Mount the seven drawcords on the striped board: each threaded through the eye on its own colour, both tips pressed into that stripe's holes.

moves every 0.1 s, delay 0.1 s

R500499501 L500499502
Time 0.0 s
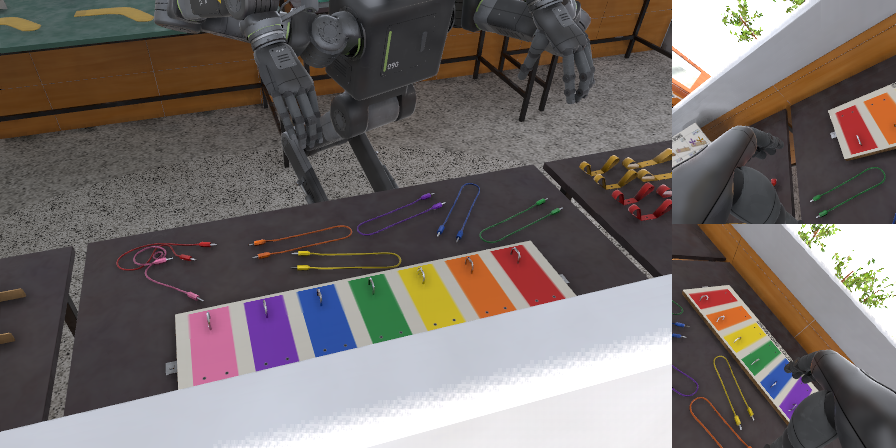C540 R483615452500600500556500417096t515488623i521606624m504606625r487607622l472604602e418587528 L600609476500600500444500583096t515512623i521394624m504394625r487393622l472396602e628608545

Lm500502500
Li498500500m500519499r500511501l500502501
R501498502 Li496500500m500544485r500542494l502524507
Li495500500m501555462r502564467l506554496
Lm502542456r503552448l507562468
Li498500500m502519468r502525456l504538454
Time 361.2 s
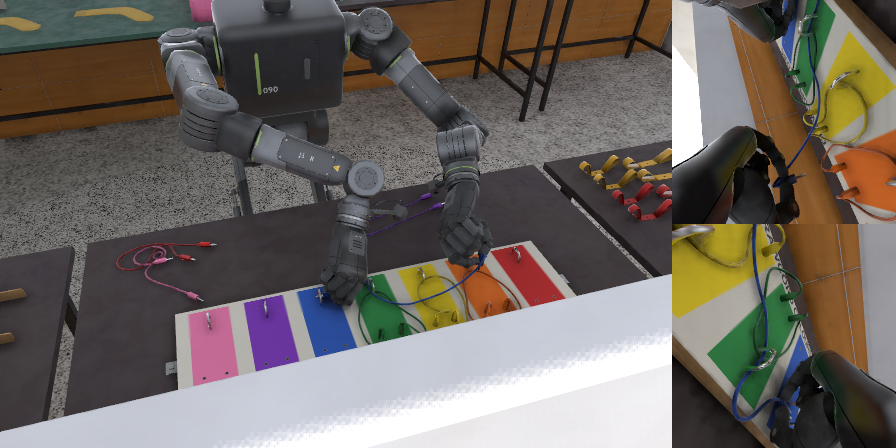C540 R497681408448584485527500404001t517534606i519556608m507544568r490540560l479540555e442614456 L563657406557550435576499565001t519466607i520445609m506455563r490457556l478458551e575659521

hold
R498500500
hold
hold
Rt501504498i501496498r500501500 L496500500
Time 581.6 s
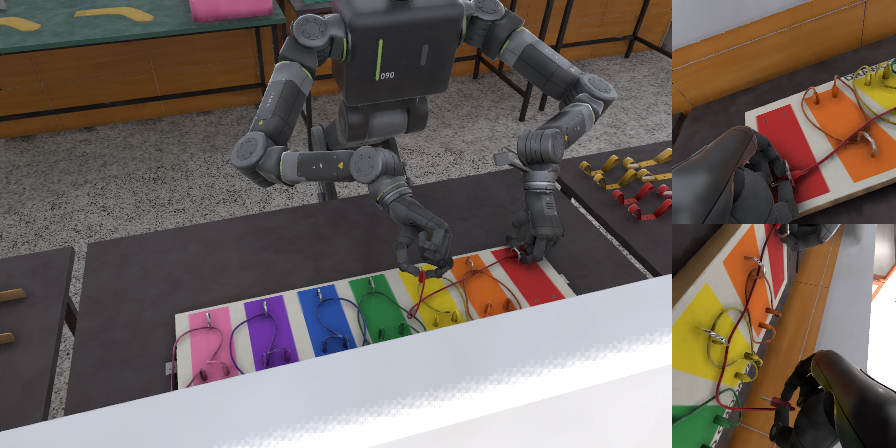C540 R537660399486550414599500484000t518535606i519556608m507545567r490542559l478541553e458655484 L590682435467594488466500594000t518465605i519444607m506457570r490460562l479461556e646643527

Lt500494498i501506497m500500497r500500497l500500498
hold
Lm500500497r500499497l500500498
hold
L499499501
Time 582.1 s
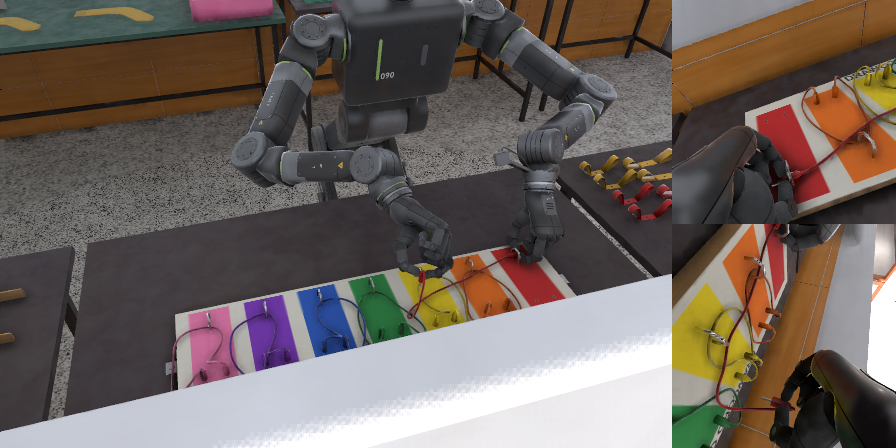C540 R537660399486550414599500484000t518535606i519556608m507545567r490542559l478541553e458655484 L590682435467594488466500594000t518465606i519444608m506457566r491460558l479460553e646643527

Lm500499498r499499499l500499499
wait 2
Lm500499500r500498499l500499499
hold
L500498501
L501497502
L502496502
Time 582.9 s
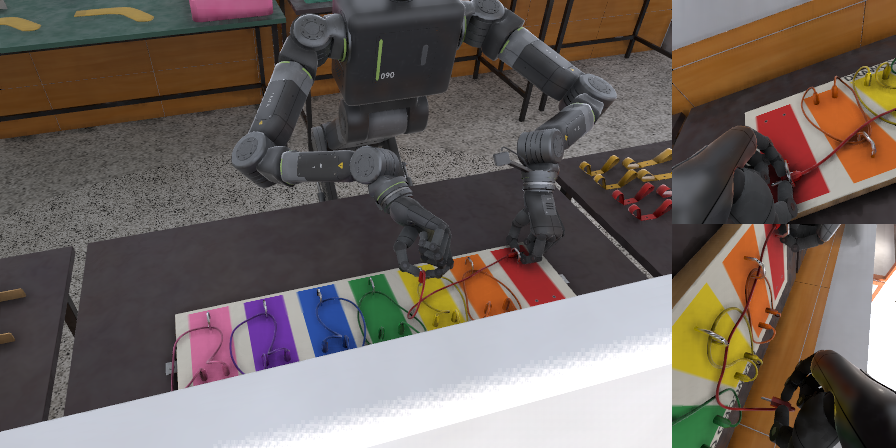C540 R537660399486550415599500484000t518535606i519556608m507545567r490542559l478541553e458655484 L590682435467594489466500594000t517464606i519444608m506455563r490457556l478458551e646643527

L503496502500501500500
L505497502
L507498502
L509498501500503500500
L510498498500506500500
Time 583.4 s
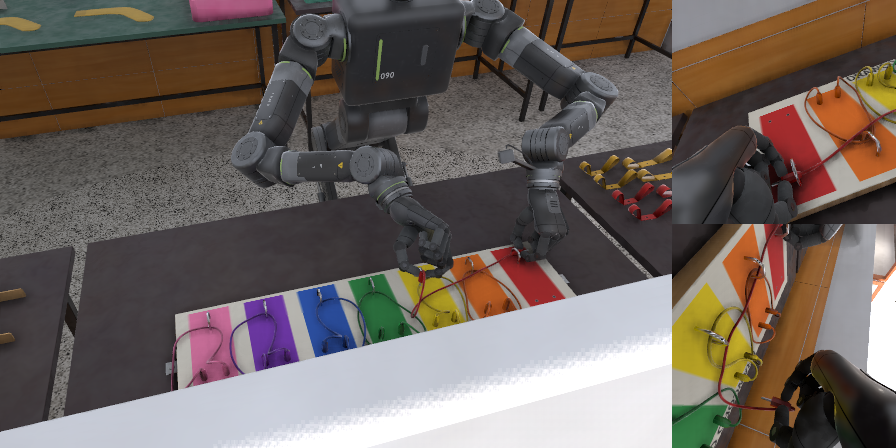C540 R537660399486550414599500484000t518535606i519556608m507545567r490542559l478541553e458655484 L593681435467594490468499595000t517464606i519444608m506455563r490457556l478458551e648642528

L513497491500510500500
L514496485499514500500
L515495480499515500500
L513496479499512500500e492490488
L512498479
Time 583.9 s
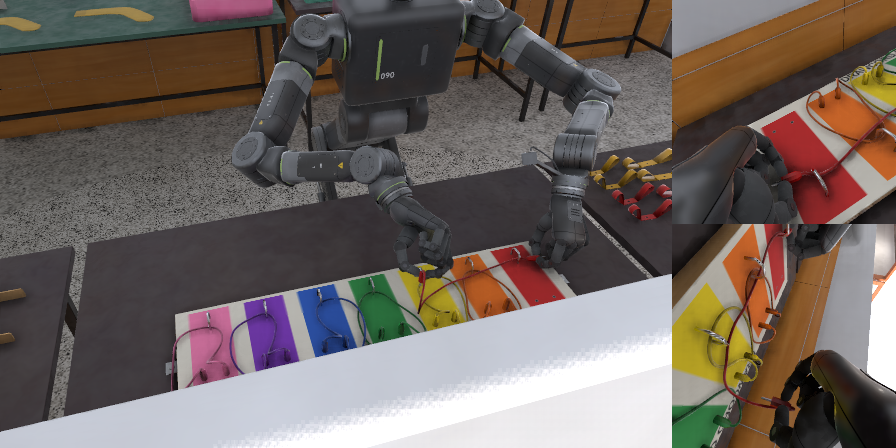C540 R537660399486550414599500484000t518535606i519556608m507545567r490542559l478541553e458655484 L599680429466594496487500599000t517464606i519444608m506455563r490457556l478458551e648640527

L511500481500500500500
L509504487500497500500
L508506492t501496498i501505497
L505505497t500499499i500502499
L502502500t500501500i500499500
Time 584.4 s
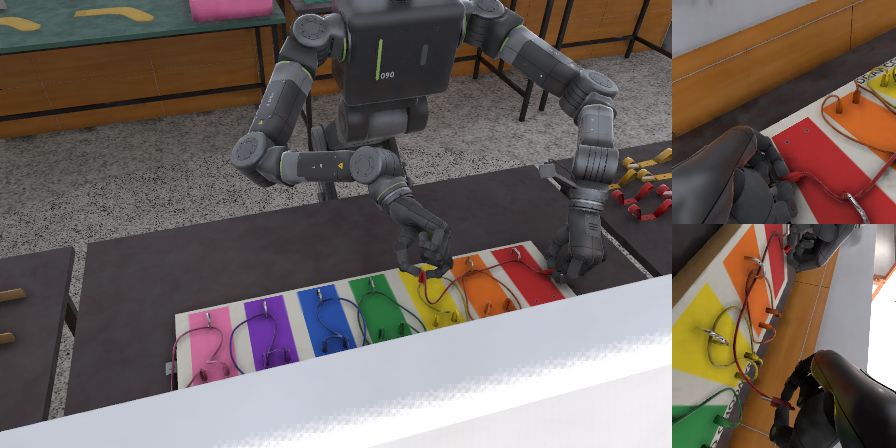C540 R537660399486550415599500484000t518535606i519556608m507545567r490542559l478541553e458654484 L604682422466594496488500599000t518465606i519444608m506455563r490457556l478458551e644638523

Lt500501500i500498500
Lt500502500i500498500
Lt500503501i500497500
Lt500506500i499493500m500501502r500501501l500501501
Lt499507501i498491500m500501505r500501502
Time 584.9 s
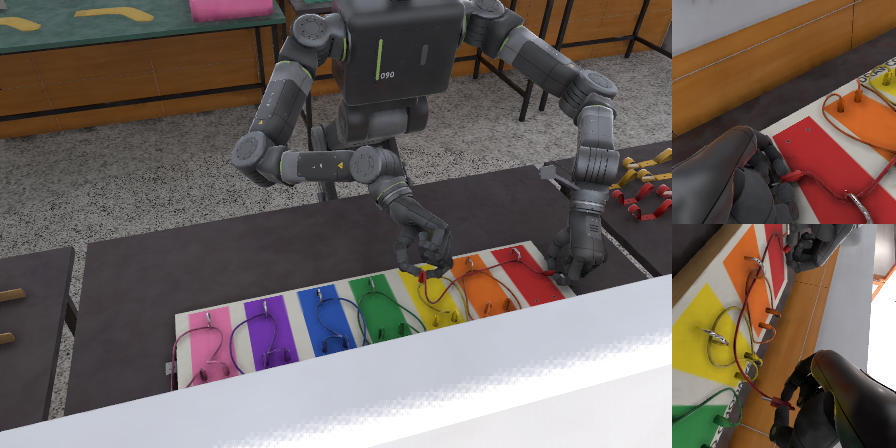C540 R537660399486550415599500484000t518535606i519556608m507545567r490542559l478541553e458654484 L604682421466594496487500599005t518468606i519440608m506455563r490457556l478458551e644639523

Lt499507501i498492500m500502507r500502506l501502505
Lm500501507r500501504l501501504
Lt500500501i499500500m500500507r500501508l501501507
Lt500498499i500503499m500500504r500501505
Lt500495498i501506498m500500499r500500501l500500501
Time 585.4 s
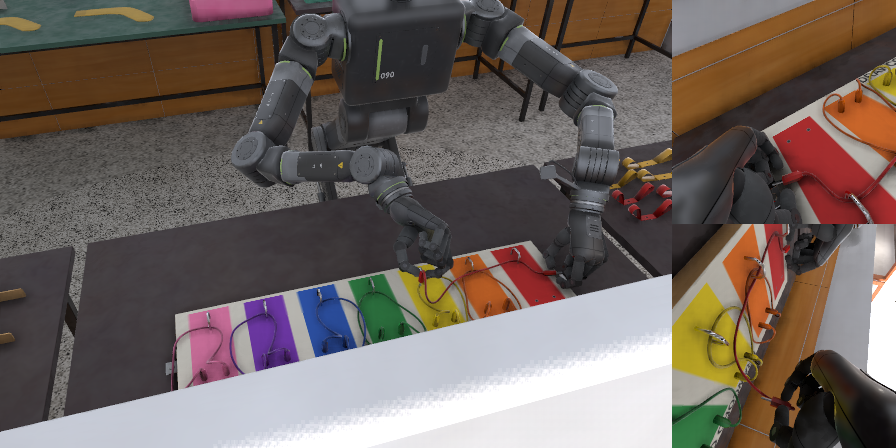C540 R537660399486550414599500484000t518535606i519556608m507545567r490542559l478541553e458654484 L604682422466594496487500599013t517473607i517433608m506457573r490459564l479461557e644638523

Lt500493497i501507497m500500497r500500497l500500497
Lm500500497l501500497
Rt501503499i500498499l501500501 L500498501t501496499m500500497r500500497l501499498
Lt500504502i499496502m500500502r500500502l500500502
Lm500499503r500501503l500500502
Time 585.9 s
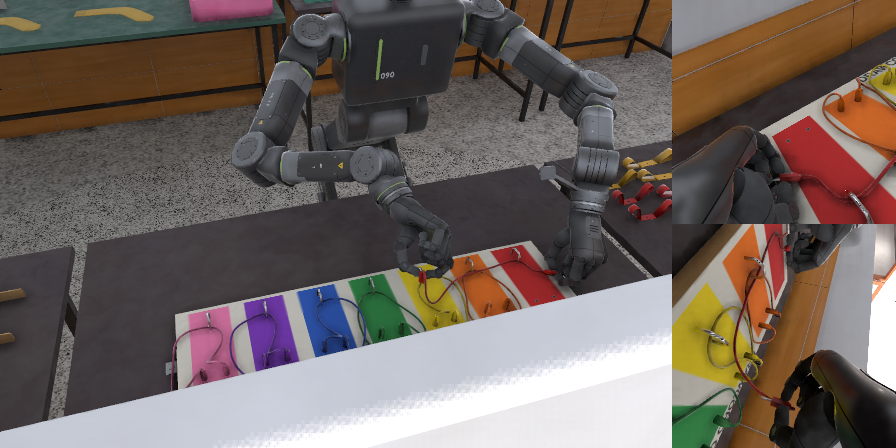C540 R537660399486550414599500484000t519535606i519556608m507545567r490542559l479540553e458654484 L604682422466594496487500599002t518466604i518440605m506457569r490460561l479460556e644639523

L500497501
Lm500500502r500500502l500500502
Lm500500502
Rt500503499i501497499 Lr500499501
hold
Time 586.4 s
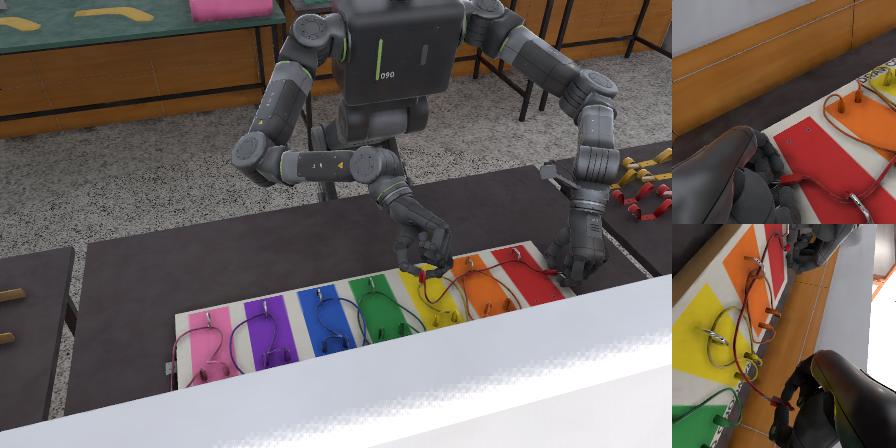C540 R537660399486550414599500484000t519535606i519556608m507545567r490542559l479541554e458654484 L604682422466594496487500599010t517471606i518436607m506456574r490460565l479460559e644638523

Ri500496498m500500499r500500499l500500499
Rt500504498i500496498
hold
Rm500500499
hold
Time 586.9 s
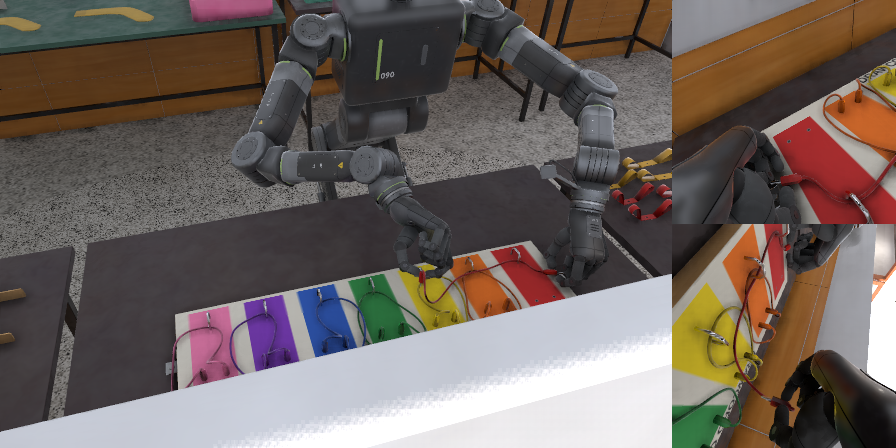C540 R537660399486550414599500484000t519535606i519556608m507545566r490542558l479540553e458654484 L604682422466594496487500599010t517471606i518435607m506456574r490460566l479460559e644638523

hold
hold
hold
hold
L500485501
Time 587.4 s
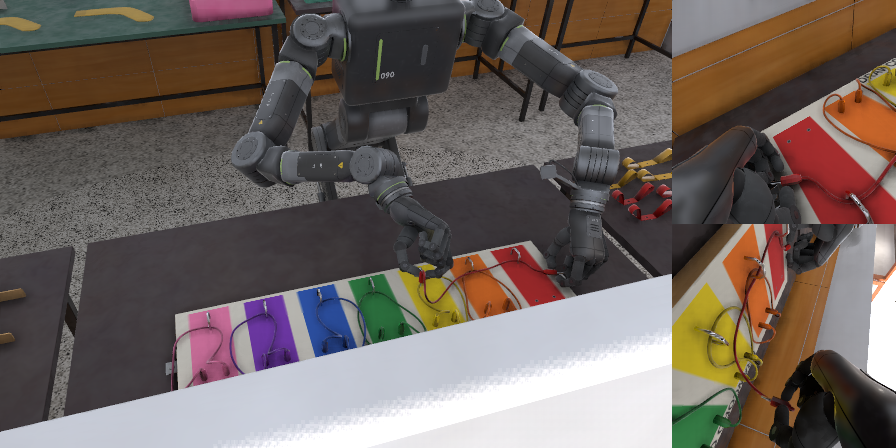C540 R537660399486550414599500484000t519535606i519556608m507545565r490542558l479540553e458654484 L604682422466594496487500599010t517471606i518435607m506456574r490460566l479460559e644638523

L500472501
L503464500498502497500
R502499502 L506467501497505494500
R515499505 L511475501495509491500
R531500509 L514485501494512489500
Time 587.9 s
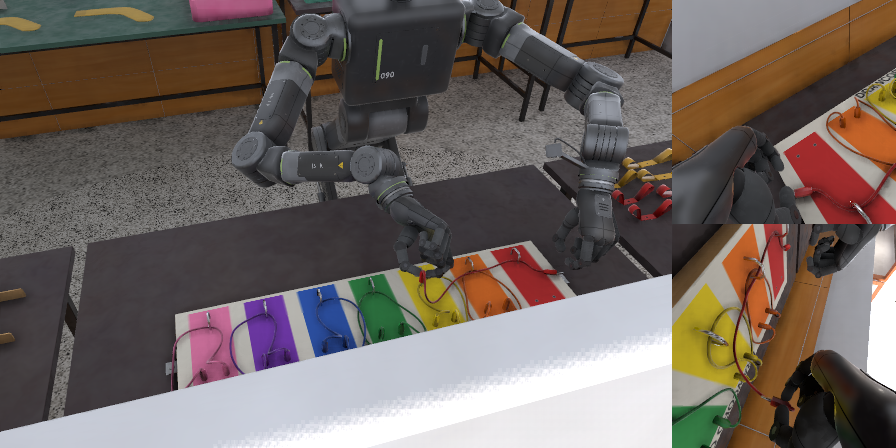C540 R539660399486550415599500484000t518535606i519556608m507545565r490542558l479540553e460655484 L607668421472596494494504600010t517471606i518435607m506456574r490460566l479460559e646632523

R542499512 L516494500494513488500
R545499513 L516497500493513487500i500499500
R546499514 L515498501493513487500
R546500514 L514498502493513487500
R547500514 L514498501493513487500
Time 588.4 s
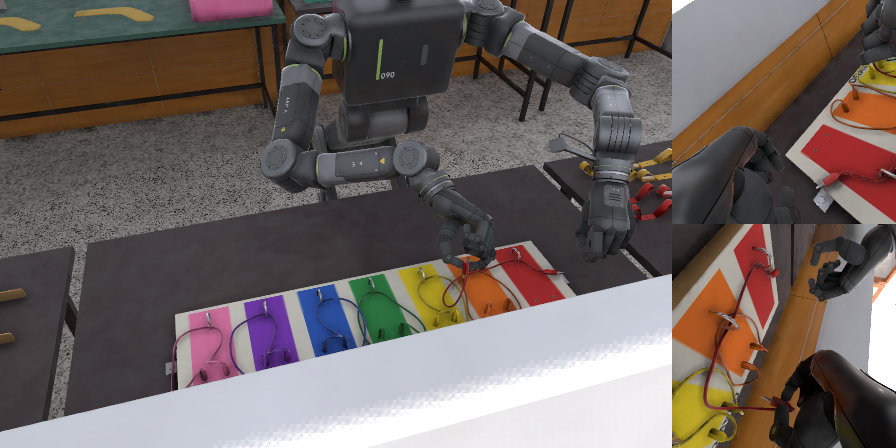C540 R561660406486550415599500484000t518535606i519556608m507545565r490542558l479540553e478658482 L616667421492599487519514597011t517471606i518435607m506456574r490460566l479460559e649631525

R546500514 L513499501493513487500t500501500
R545500513 L513499501493513488500e506497505
R544502509 L513499501493513488500
R538508500 L513497501493513487500
R531512490 L513498501493513487500i500499500
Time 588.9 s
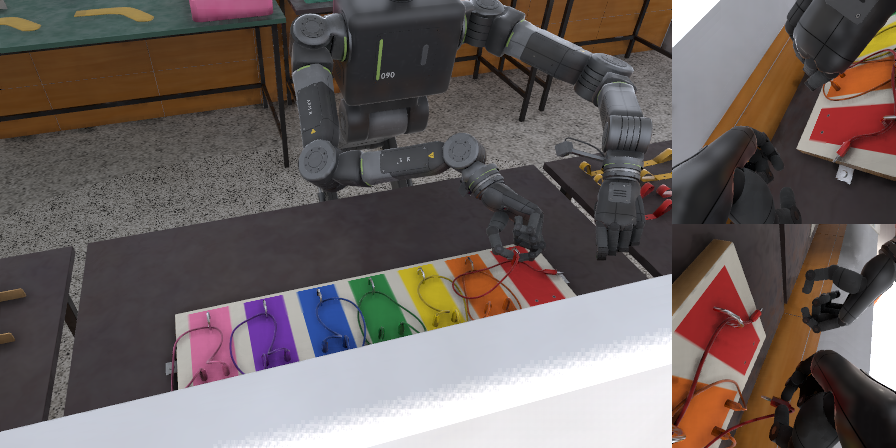C540 R584662410486550415599500484000t518535606i519556608m507545565r490542558l479540553e497657482 L623667421510596475544518588011t517472606i518435607m506456574r490460566l479460559e652630528

R521516483i501495497m500500499r500500499l500501499 L513498501493513487500
R515517481500500499500t500505498i501494497r500501498 L512498500493512487500
R508520486t500506498m500500498l500501499 L513498501493513487500
R503520493t500506497i501493496 L513499501493513487500t500501500
R499514498l500500499 L513499501493513487500
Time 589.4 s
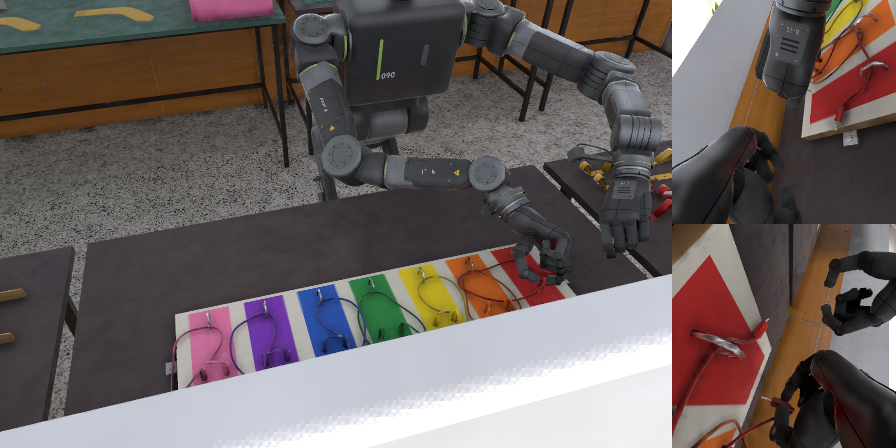C540 R592672403485550415599500483000t518535607i519556608m507545563r490543557l478542552e507656484 L631666420524589460566515573012t517472606i518434608m506456574r490460566l479460559e655630531

Rt500504498i501495497 L513498501493513487500
Rt500503499i501497498m500500501l501500500 L514498501494513487500
Rm500500502r500499501l501500502 L514498501493513488500
Rm500500503r500499502l501499502 L513498501493512488500
Rl500499502 L513499501494511489500
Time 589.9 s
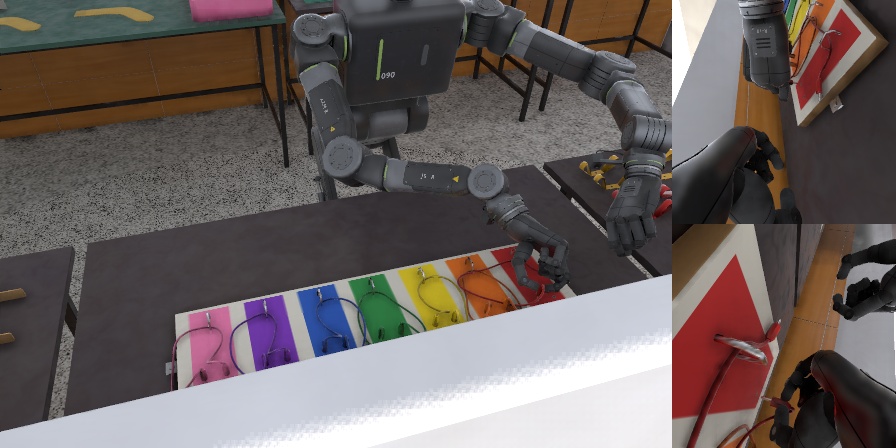C540 R591673403486550415599500483000t518535607i519556608m507544565r490542558l479541552e507656484 L639665420532577444583506555013t518473606i518434608m506456574r490460566l479460559e657632535

L510499501495509491500
L507499501497507493500
L503498501498504496500
hold
hold
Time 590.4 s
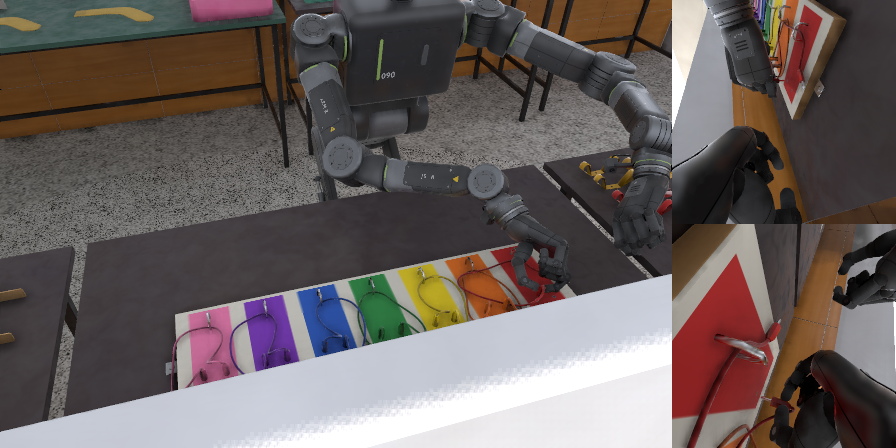C540 R591673403486550415599500483000t518535607i519556608m507545566r490542559l478541553e506656484 L642665420533571437589500546013t518473606i518434608m506456574r490460566l479460559e657633536

R499499501
hold
hold
hold
R497498501 L498499501
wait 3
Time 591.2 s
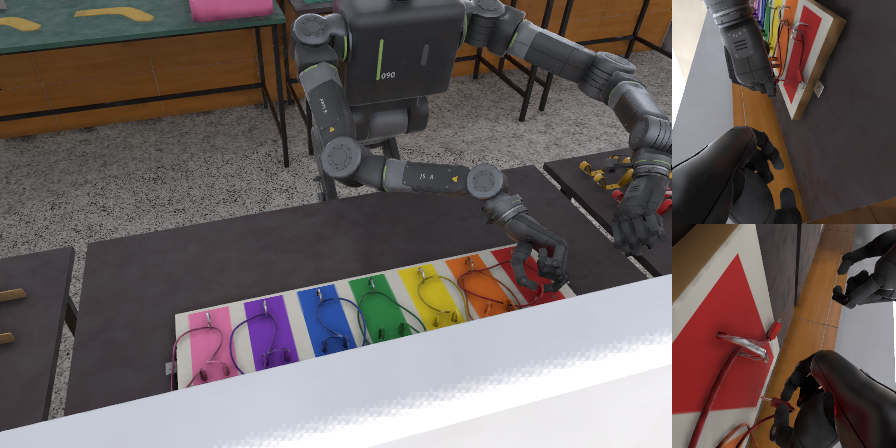C540 R591673403486550415599500483000t518535607i519556608m507545566r490542559l478541553e506657484 L642665420533571437589500546013t518473606i518434608m506456574r490460566l479460559e657633536

R501501502498500500500
R502503503497500500500
R502504503
R500503501499500500500
R499503501
R499503501
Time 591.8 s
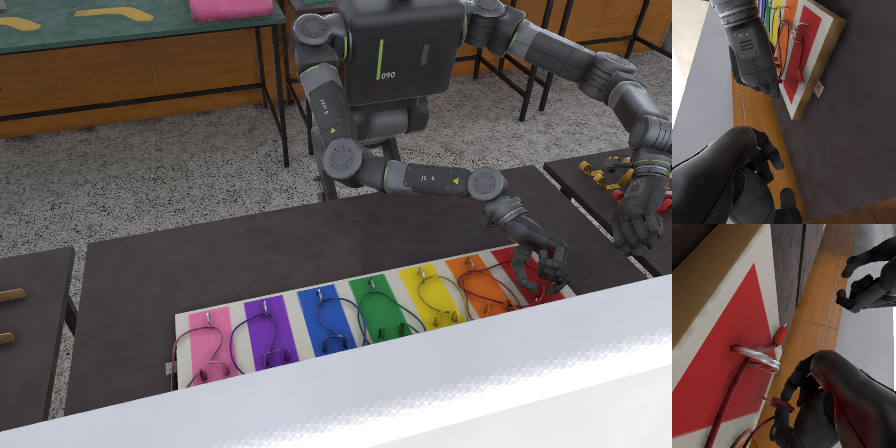C540 R592675403486548413599499483000t518535607i519556608m507545566r490542559l478541553e507658485 L642666420533571437589500546013t518473606i518434608m506456574r490460566l479460559e657633536

R499502501
hold
hold
Ri501496498
Rt501504498i501495497
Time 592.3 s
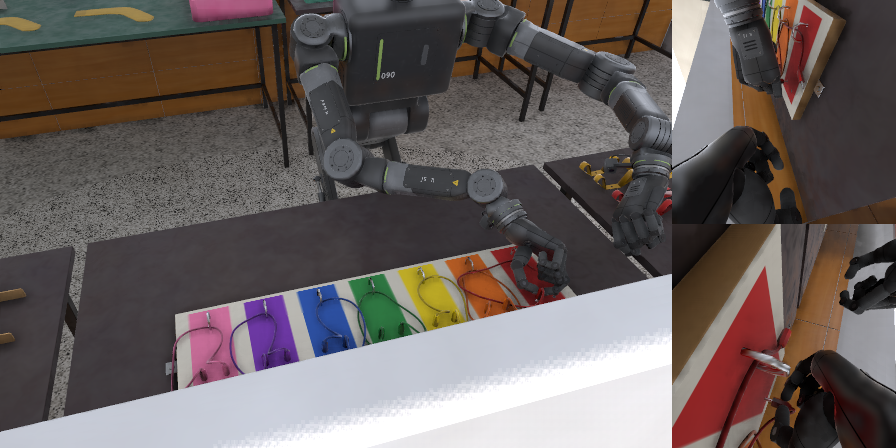C540 R592676404486548413599499484000t518535607i519556608m507545566r490542559l478541553e507658485 L642665420533571437589500546013t518473606i518434608m506456574r490460566l479460559e657633536

R498501501t501509496i501491495
R498503501501500500500t502515492i502486491
R497506501502500500500t503522486i504480486m500500499r499500499l500501499
R497506501502500499500m500500498r499501498
R497508501503500499500i504480485m500500497l500501498
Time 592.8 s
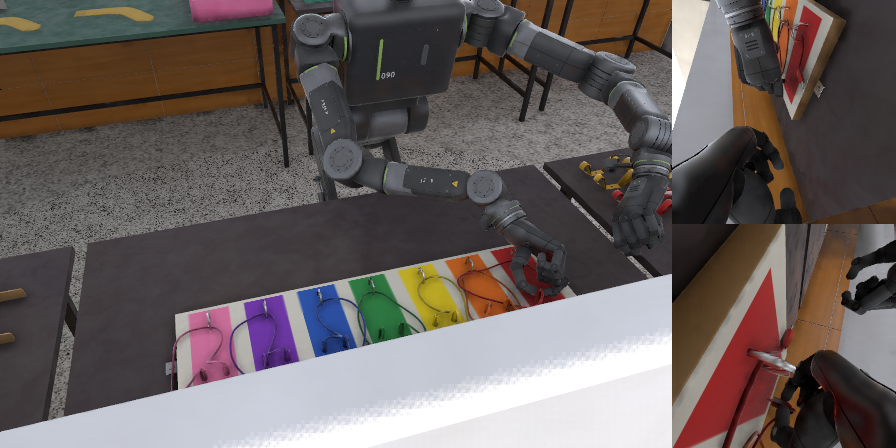C540 R592677404486549414599500484000t517535607i519556608m507545566r490542558l478541553e506659486 L642665420533571437589500546013t518473606i518434608m506456574r490460566l479460559e657633536

R497509501503500500500r500501498
R496509500t504522486
hold
R496506500501501500500
hold
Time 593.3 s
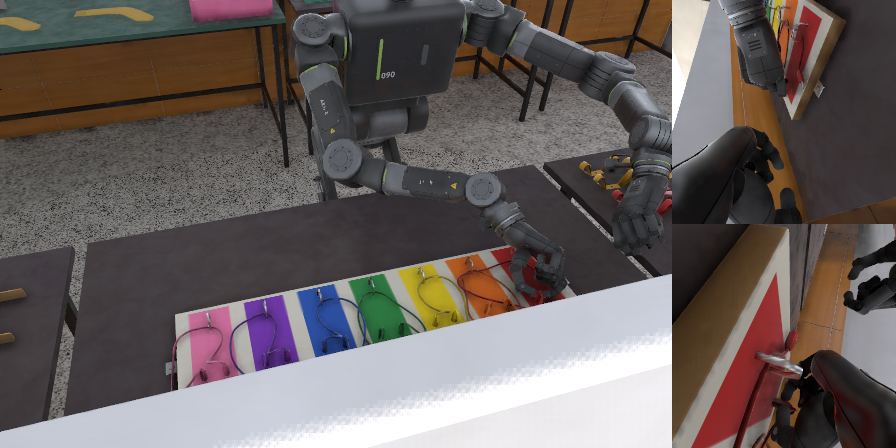C540 R592678404487551415599499484000t517536607i519556608m507545563r490543556l478542551e506659486 L642665420533571437589500546013t518473606i518434608m506456574r490460566l479460559e657633536

hold
R498503500
R499500500500500500500t503517490i503484489
Rt501506497i501494497
Rt500499500i500501500
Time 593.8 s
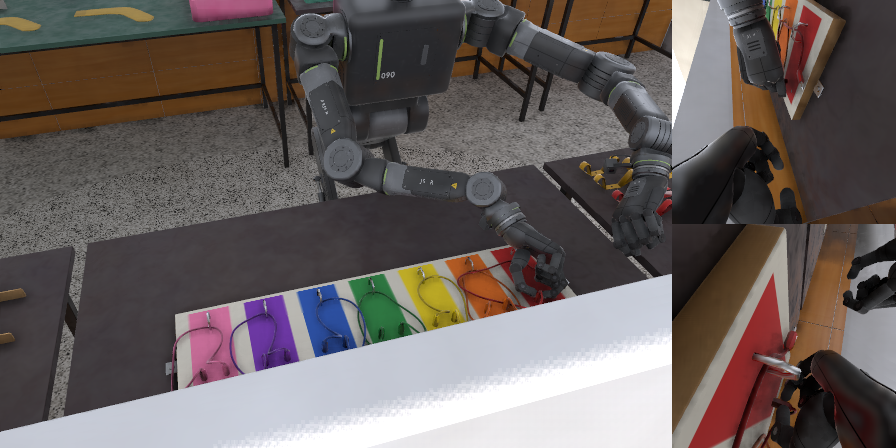C540 R592678404487551415599499484000t517536607i519556608m507545563r490543556l478542551e507659486 L642666420533571437589500546013t518473606i518434608m506456574r490460566l479460559e657633536

hold
Rt500498500i500503500
Rt500497500
Rt500494500i499507500m500500502r500499501l500499501
Rt500493500i498507500m500499506r500500503l500500503
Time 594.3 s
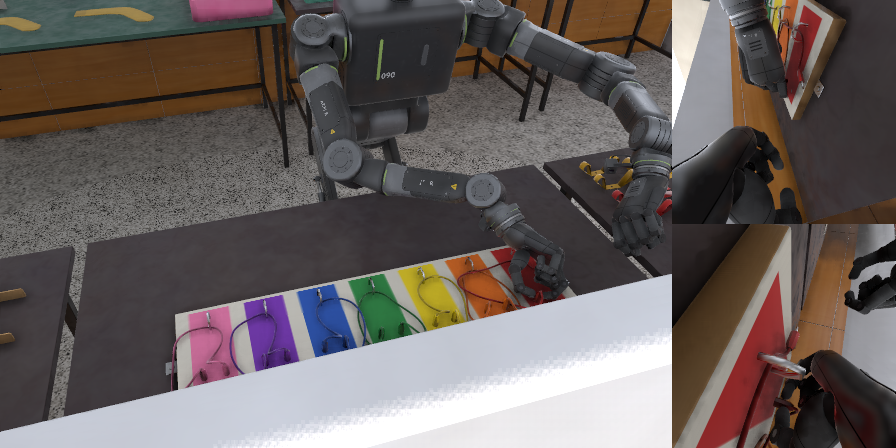C540 R592679404487551415599499484005t517532607i519560608m507544563r490543556l478542551e506659486 L642665420533571437589500546013t518473606i518434608m506456574r490460566l479460559e657633536

Rt501497500m500498507r500499504l501498505
R499498501m500499507r500497504l501499503
R499497503i500500499m500500505r500498505l501498504
R501491511501500500500i500500499r500499505e497498498
R502484520504500499500m499501502r500500504l501499503
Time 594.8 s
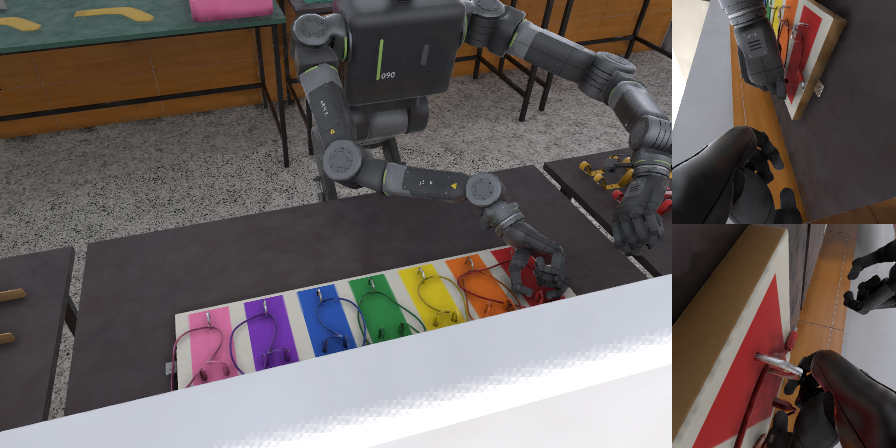C540 R592678405487551415599499484010t518529607i517565608m507543572r490540562l479539557e506659486 L642665420533571437589500546013t518473606i518434608m506456574r490460566l479460559e657633536

R503474521509501497500l500500502
R501471516514502495500
R501475510516505492500m500500501r500500501
R501486507515508490500t500499500
R501493506514510489500e509495500
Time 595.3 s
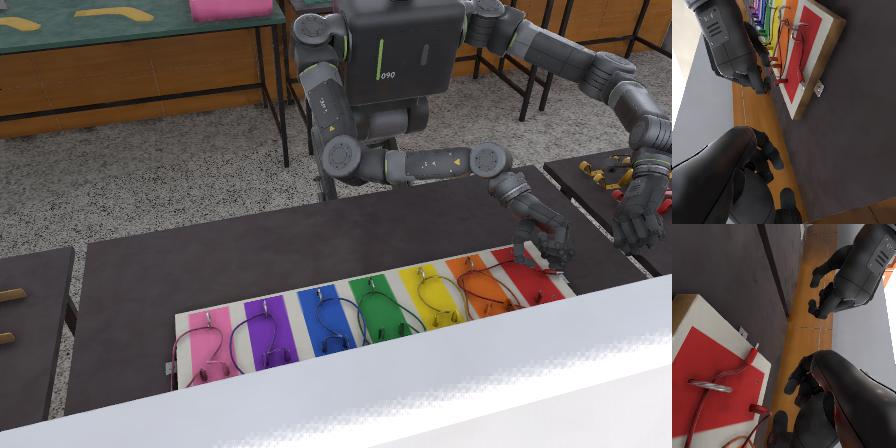C540 R593668413488568428598494479011t518529607i517565608m506544574r490540566l478539559e506655484 L642665420533571437589500546013t518473606i518434608m506456574r490460566l479460559e657633536

R500496505513511488500e504492497
R499497503512512488500e503494498
R499500503512512488500e503496499
R500501503512512488500e503497499
R500500503511512488500e500494497
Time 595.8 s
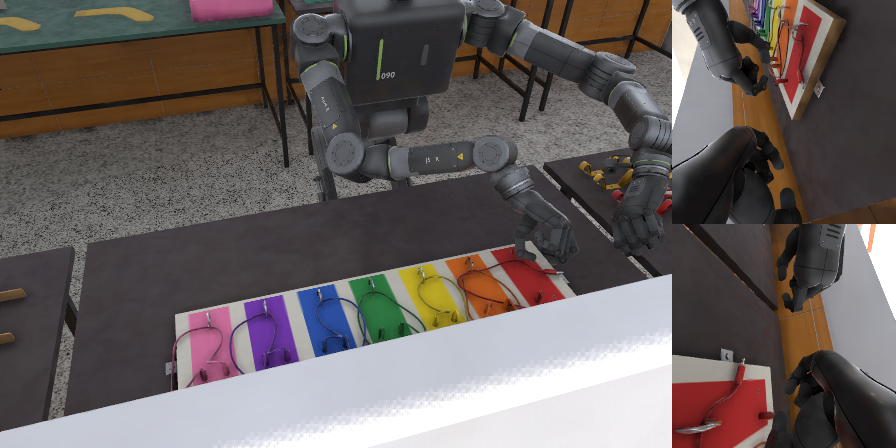C540 R594668415491584447589483458011t518528607i517565608m506543574r490540566l478539559e509653483 L642666420533571437589500546013t518473606i518434608m506456574r490460566l479460559e657633536

R500499503511512488500
R499499503511512488500i500501500
R499501504512512488500e500498499
R499501503511512488500e498496497
R499499502511512488500
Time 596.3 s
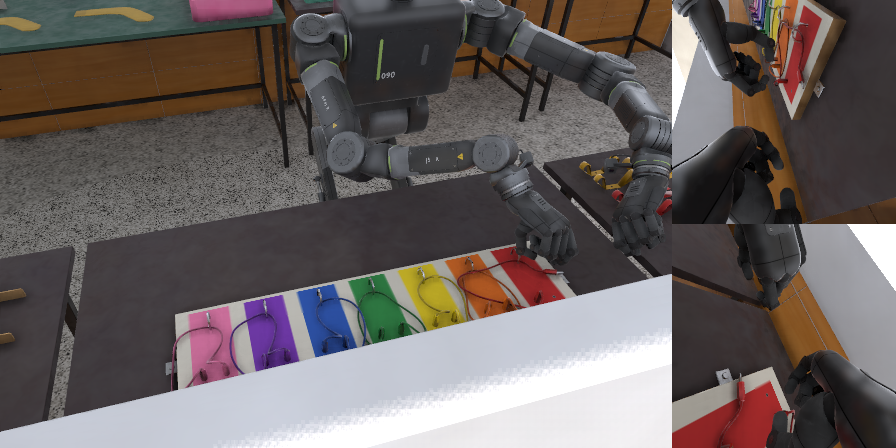C540 R594669417500594466573477436012t518528607i517566608m506544574r490540566l478539559e509652483 L642666420533571437589500546013t518473606i518434608m506456574r490460566l479460559e657633536

R499501503512512488500e501501501
R500501504512512488500
R499500503511512488500
R500500504511512488500e498500499
R500500504511512488500t500499500e496498498
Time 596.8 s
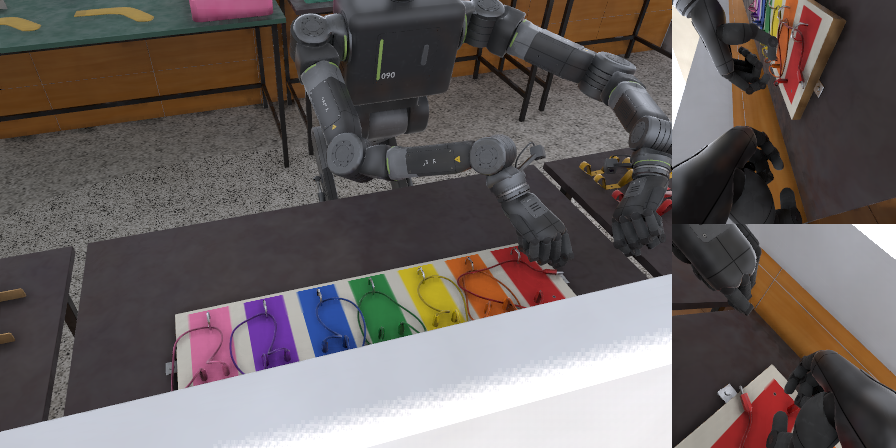C540 R595670419515598484553478418012t518528607i517566608m506544574r490540566l478539559e509653483 L642666420533571437589500546013t518473606i518434608m506456574r490460566l479460559e657633536

R499500503511512488500
R499500504512512487500
R500501504512512487500
R500502504511512488500e500505503
R500501504511512488500e499504502
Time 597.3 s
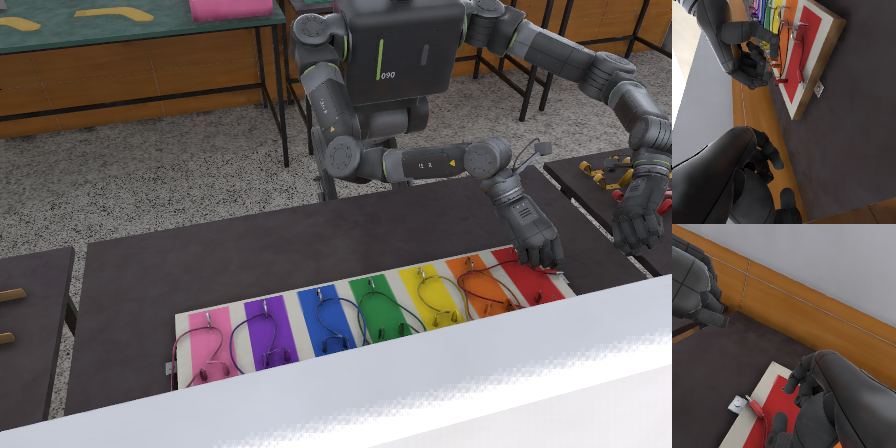C540 R596671421534594499530488406013t518527607i517566608m506544574r490540566l478539559e508655484 L642665420533571437589500546013t518473606i518434608m506456574r490460566l479460559e657633536

R499502504511511489500
R499507503509509491500
R500510503506507493500e498506503
R500507502504504496500
hold
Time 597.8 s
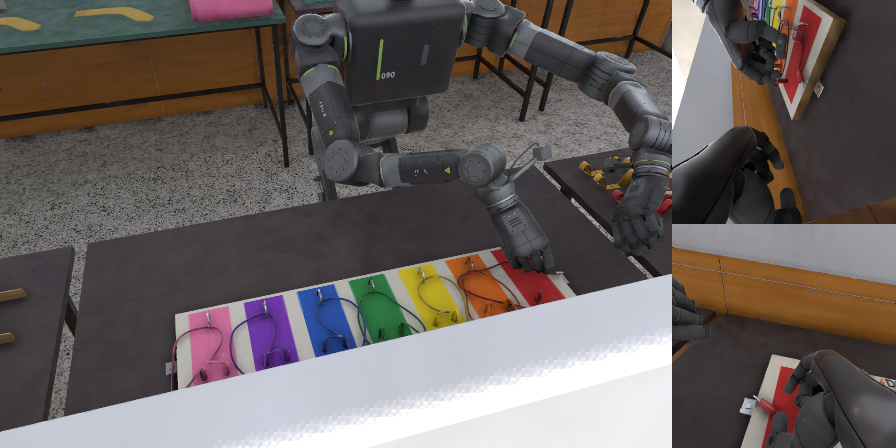C540 R597674423549587507513500401013t518527607i517566608m506544574r490540566l478539559e507658486 L642665420533571437589500546013t518473606i518434608m506456574r490460566l479460559e657633536

hold
hold
R502501501499505500500e502498499
R505503500499510500500t500501500e504495498
R508505500499514500500t500503499i500497499m500500499r500500499e507493498
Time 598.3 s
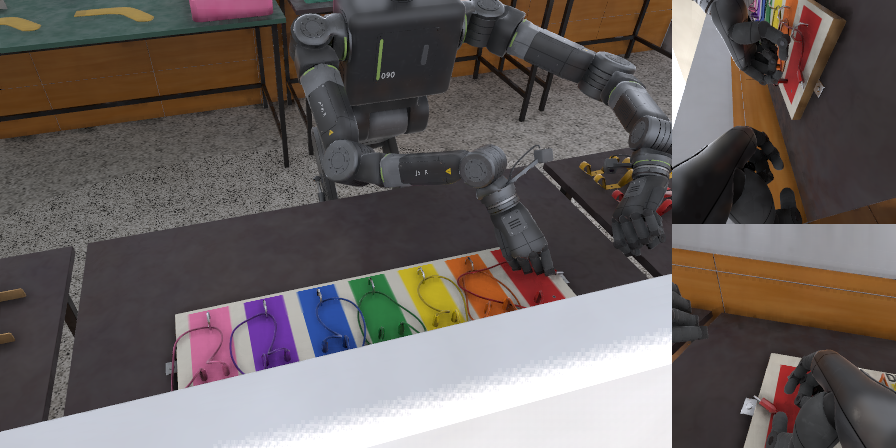C540 R598675423549587504509500400013t518527607i517566608m506544574r490540566l478539559e507658486 L642666420533571437589500546013t518473606i518434608m506456574r490460566l479460559e657633536

R508505500500515499500t500502500i500498500m501500500r500501500e510491498
R507507501500513499500t500502499i500498499m500500499r500500499e510493500
R505508501499509500500t500504499i501497499m500500498r500500498l501500498e508495500
R503511501499505500500t500499500i500499500m499500500r500500501l501500500e505498500
R500511500500502500500t500501500i500498500m499500500r500500499e501499499
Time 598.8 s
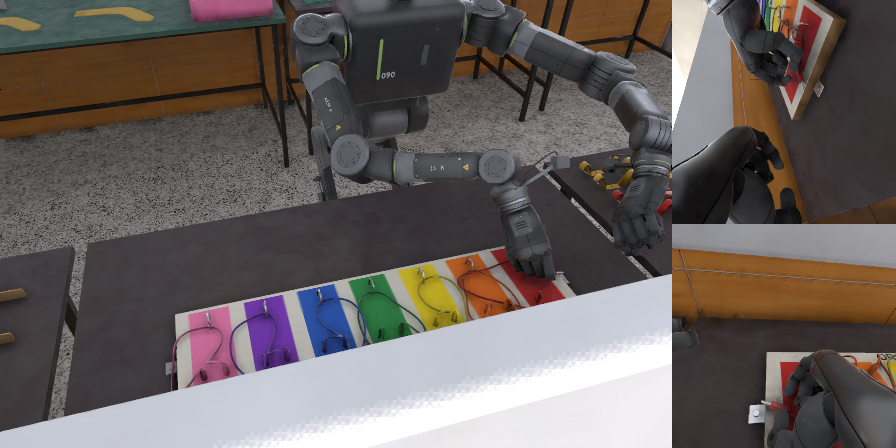C540 R602680422550587493488499401007t518531606i518563607m506543573r490540565l479539558e511655485 L642666420533571437589500546013t518473606i518434608m506456574r490460566l479460559e657633536

R499507500t500498501i500501501m500500502r500500501e500499500
Ri500501501r500500501l500500501
R498499501
Rt500502500i500497500
Rt500505500i500495500
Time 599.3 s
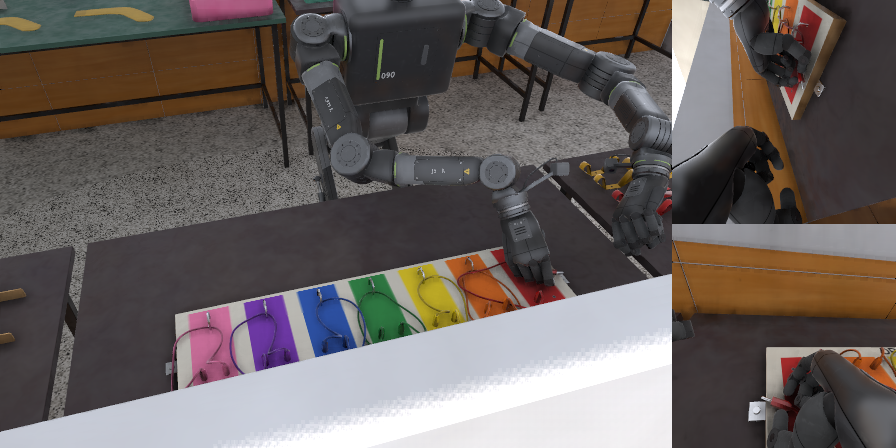C540 R602682422550587494488500401009t518530606i518564608m506543574r490540566l479539560e511655485 L642665420533571437589500546013t518473606i518434608m506456574r490460566l479460559e657633536

hold
Ri501495500
Rt500502500i501495500
Ri501495500
Rt500498499i500499499
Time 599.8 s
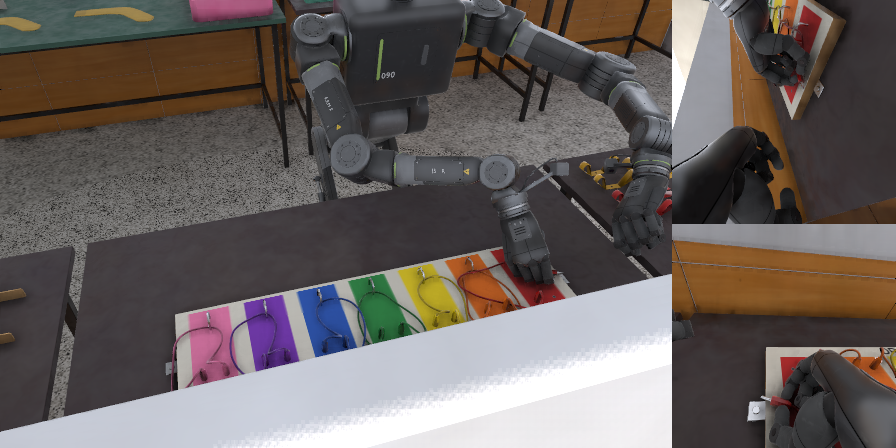C540 R602682422550587494488500401001t518535607i519557608m506543574r490540566l479539560e510655485 L642665420533571437589500546013t518473606i518434608m506456574r490460566l479460559e657633536

Rt500500498i500498498m500500499r500500499l500500499
Rt500504497i500496497m500500497r500500497l500500497
Rt501505497i501495497l501500497
Ri501496498m500500497r500500497
Rt501506498i501494498m500500497r500500497l501501497
